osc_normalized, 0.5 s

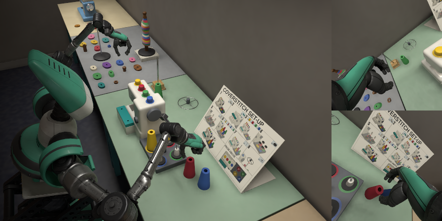R 593 -288 144, 1 0 -100, 100 1 1, 50, tips 14 14 125, 24 79 126, 6 79 125, -10 40 66, -22 39 60. L 518 383 317, -1 0 -100, -100 0 1, 29, tips 15 -25 124, 23 -68 125, 7 -68 125, -10 -40 66, -21 -39 60. Base. Camera 181 -949 1008, 32 71 -63, 91 -41 0

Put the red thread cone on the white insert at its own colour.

[0.002, -0.003, -0.081, 0.000, 0.000, 0.000, -0.04, 0.000, 0.000, 0.000, 0.000, 0.000, 0.000, 0.000, 0.000, 0.000, 0.000, 0.000, 0.000, 0.000, 0.000, 0.000, 0.000, 0.000, 0.000, 0.000, 0.000, 0.000, 0.40, 0.000, 0.000, 0.000, 0.000, 0.000, 0.000, 0.000, 0.000, 0.000, 0.000, 0.000, 0.000, 0.000, 0.000, 0.000, 0.000, 0.000, 0.000]
